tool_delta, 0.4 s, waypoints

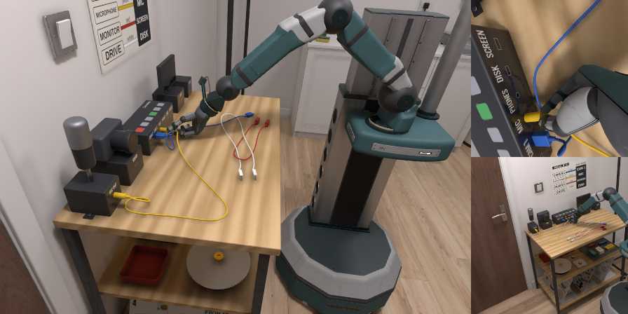R -189 487 880, -94 23 -26, 15 95 29, 0, tips 11 38 123, 17 53 124, 7 45 63. Base. Camera 525, 3 55 83, 100 -5 0

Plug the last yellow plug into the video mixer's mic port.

R500501500500500500500t505505499i501498499m500500500 B500500500
